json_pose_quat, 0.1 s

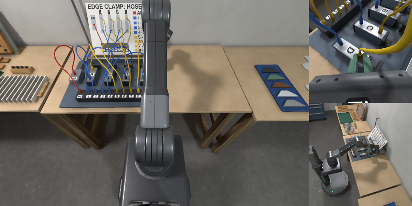R 624 59 895, -48 56 -68, 76 65 0, 12. Base. Head 0 55. Camera -96 0 1514, 57 0 -82, 0 -100 0
{"arm": {"position": [0.624, 0.059, 0.895], "rotation": [0.363, -0.382, -0.833, -0.168], "gripper": 0.012}, "base": [0.000, 0.000, 0.000], "head": [-0.001, 0.960]}

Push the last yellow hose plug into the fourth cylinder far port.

{"arm": {"position": [0.623, 0.059, 0.885], "rotation": [0.360, -0.383, -0.834, -0.166], "gripper": 0.000}}
